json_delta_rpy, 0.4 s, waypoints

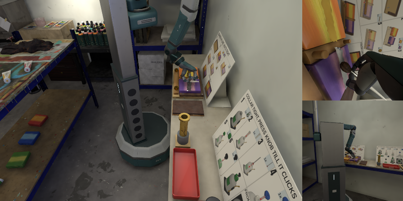R 221 -344 72, -24 -53 -81, 91 -42 0, 0, tips 18 35 106, 19 55 108, 7 45 63. Base. Camera -360 -1125 735, 29 72 -64, 91 -42 -6

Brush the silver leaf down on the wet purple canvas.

{"arm": {"position": {"x": 1.3, "y": 2.4, "z": 1.4}, "rotation": {"roll": 0.0, "pitch": 0.0, "yaw": 0.5}, "thumb": {"thumb_x": 0.7, "thumb_y": 5.8, "thumb_z": -3.0}, "index": {"index_x": 0.7, "index_y": -5.6, "index_z": -2.9}, "middle": {"middle_x": 0.0, "middle_y": 0.1, "middle_z": 0.0}}, "base": {"forward": 0.1, "left": 0.0, "turn_left": 0.0}}
